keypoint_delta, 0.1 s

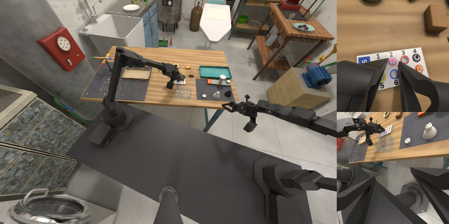R 324 511 350, -53 65 55, 85 43 31, 66. L 75 665 725, 23 85 47, 89 1 -45, 20. Camera 691, 0 85 52, 100 0 0

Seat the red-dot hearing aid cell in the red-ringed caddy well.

R500500500500500500500500500 L501479500501500501501500501
